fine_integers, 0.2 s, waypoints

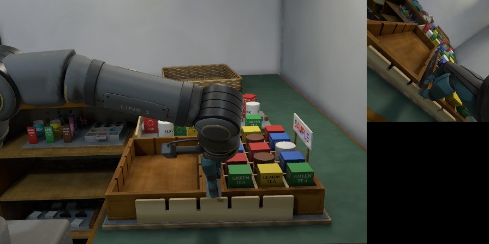R 504 51 82, 0 7 -100, 6 100 7, 6, tips 13 26 104, 13 52 106, 5 37 63. Base. Camera 478 -572 415, -3 95 -31, 100 2 -4
50426,5111,8220,928,31385,1031,587,1275,2598,10435,1279,5225,10565,495,3665,6290,0,0,0

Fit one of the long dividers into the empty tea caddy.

50419,5144,8089,950,31378,1032,595,1276,2581,10438,1249,5291,10574,487,3653,6286,-7,-10,-2
